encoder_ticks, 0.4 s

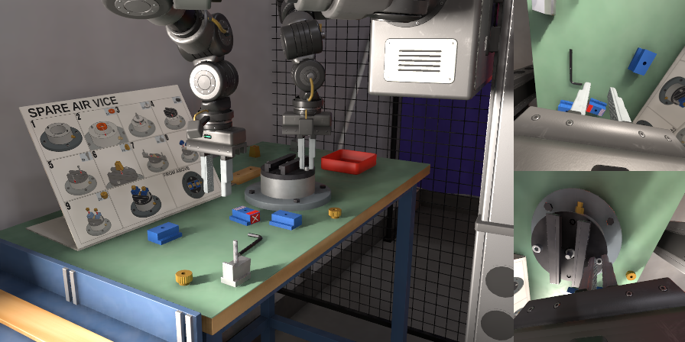R joints 90 -3 -113 120 -70 -11 102, 333 -24 92, 0 0 -100, -95 -32 0, 10. L joints 96 40 -119 128 -67 -12 -101, 395 270 108, 1 0 -100, 99 -10 1, 32. Torso joints 837. Base. Camera -156 1120 427, 46 -84 -27, -88 -47 -2
3073,2013,764,3415,1254,1920,3211,10,3136,2502,695,3504,1285,1911,896,32,837,0,0,2048

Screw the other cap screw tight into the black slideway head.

3075,2014,754,3414,1264,1916,3825,0,3133,2500,694,3500,1286,1910,894,32,838,0,0,2048
